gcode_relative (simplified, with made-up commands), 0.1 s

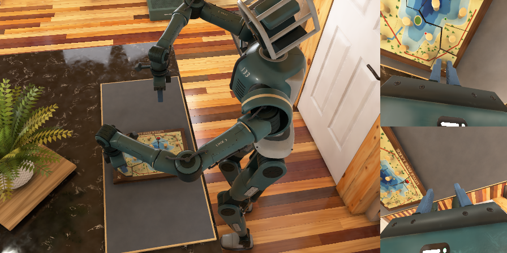R 449 -20 139, 0 0 -100, 15 -99 0, 51. L 544 307 57, -16 -7 -98, -42 91 0, 13. Base. Camera 248 1095 1236, 4 -65 -75, -100 -9 2

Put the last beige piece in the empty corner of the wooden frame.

T2 G91 G1 X0.1 Y0.0 Z-1.9 A0.0 B0.0 C0.0 S0.0
